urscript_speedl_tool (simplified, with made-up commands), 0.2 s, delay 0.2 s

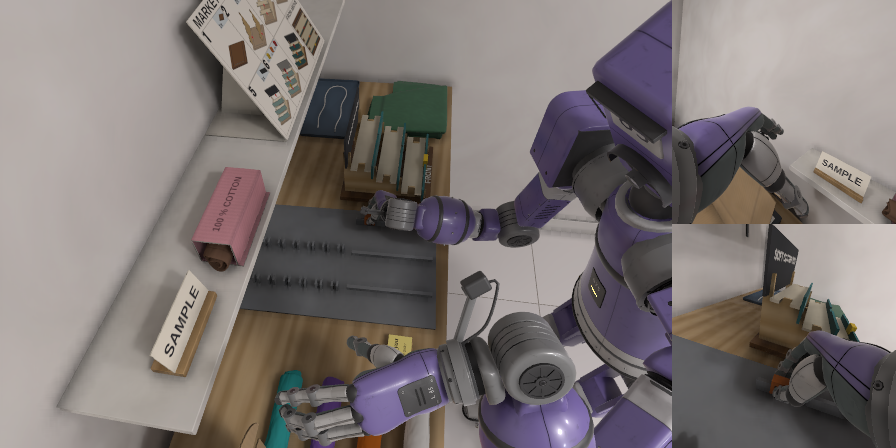R 48 983 824, -35 92 15, 18 -9 98, 11, tips 15 34 125, 24 59 126, 6 60 125, -10 40 66. L -40 508 197, -73 55 41, 63 31 71, 96, tips 15 12 123, 21 -106 124, 4 -106 125, -13 -107 122. Base. Camera 1026, -4 77 63, 100 5 0

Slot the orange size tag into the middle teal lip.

right: speedl(in_tool([0.007, 0.001, -0.028, 0.00, 0.00, 0.00]), a=5)
right: rq_move(255)
right: set_thumb([0.002, 0.014, -0.005])
right: set_index([0.000, -0.006, -0.004])
right: set_middle([-0.002, -0.006, -0.003])
right: set_ring([0.000, 0.000, -0.007])
left: speedl(in_tool([0.000, 0.000, 0.000, 0.00, 0.00, 0.00]), a=5)
left: rq_move(0)
left: set_thumb([0.000, 0.000, 0.000])
left: set_index([0.000, 0.000, 0.000])
left: set_middle([0.000, 0.000, 0.000])
left: set_ring([0.000, 0.000, 0.000])
set_base([0.000, 0.000, 0.00])
